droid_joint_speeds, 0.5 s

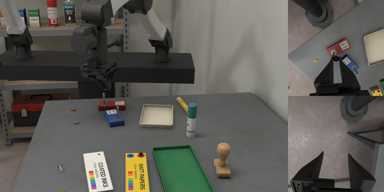R joints -1 28 92 61 89 3, 399 -304 879, -1 1 -100, 7 100 1, 75. L joints 24 49 55 76 90 7, 447 123 883, -1 1 -100, 29 96 0, 18. Camera 1525 305 1282, -93 -5 -37, -6 100 0

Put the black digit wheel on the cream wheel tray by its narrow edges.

[0.00, 0.00, 0.00, 0.00, 0.00, 0.00, 0.00, -0.47, -0.06, 0.08, -0.01, 0.00, 0.00, 0.78]
